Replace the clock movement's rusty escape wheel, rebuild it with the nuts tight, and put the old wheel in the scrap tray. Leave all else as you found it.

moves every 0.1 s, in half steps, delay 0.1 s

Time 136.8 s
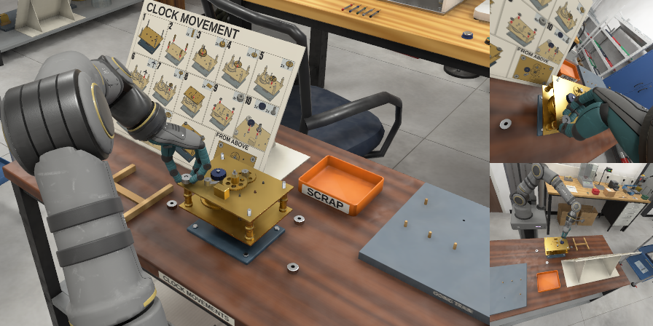C535 R478646451500600500598500522011t513527605i520551606m506550604e459572372

R500500500500366500500i498492497m499496498
R499500498500374500500
R499500498501386502500i498491497
R499500498501396502500t501512496
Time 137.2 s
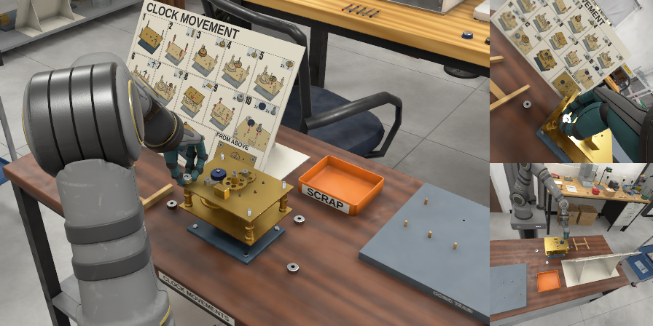C535 R478646451500600499555501584011t513528604i520552606m505550604e469563359

R499500498500406500500e550494486
R500500500500412500500
R502500499500414500500
R500502500499410503500e556508518
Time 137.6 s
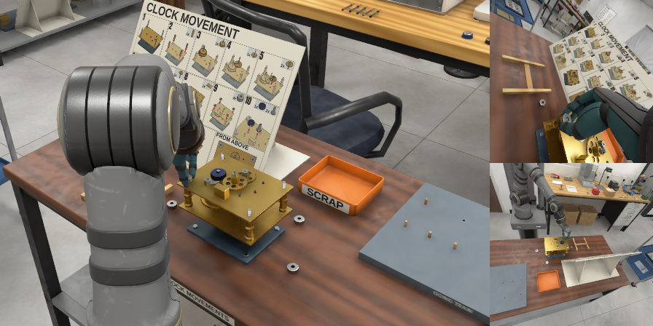C535 R478646451501600499502501600011t512529604i520553606m504551605e478562355

R500500500499402503500
R500500500499392504500
R498500501500382506500
R497500499500372506500
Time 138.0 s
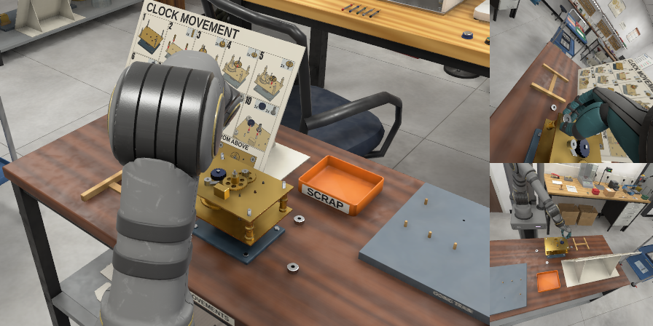C535 R478646451502600500440502580010t512529604i520552606m504551605e490565361

R499500498499368504500
R500500500499366504500
R500500500497366503500
R500500500497366503500
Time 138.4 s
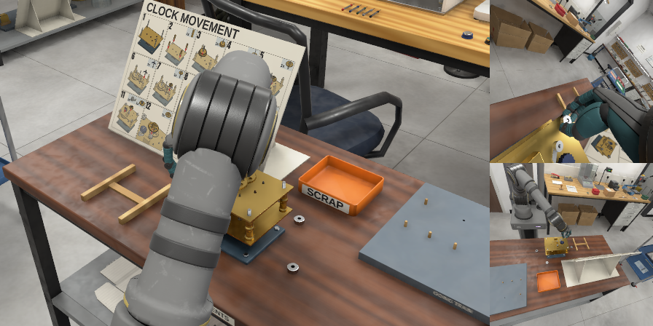C535 R478646451501600501403501525010t513527604i520550606m504550604e498572371

R501500497496366501500
R501500497496382501500
R501500497498422501500
Rt500508497i499495498m500498499
